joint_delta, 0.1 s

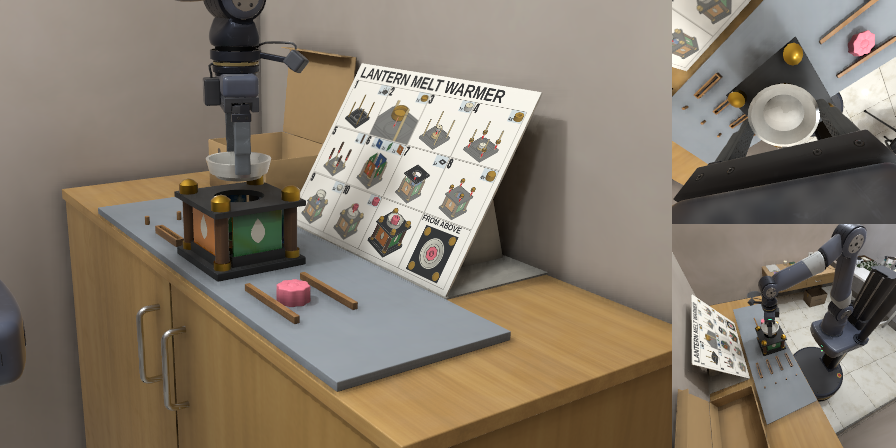R joints 4 24 86 0 70 16, 486 -29 162, 0 0 -100, -34 -94 0, 90. Torso joints 530. Base. Camera -37 -1075 414, 53 80 -29, 84 -55 1

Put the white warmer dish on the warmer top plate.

R500503504500493500496 B500500500
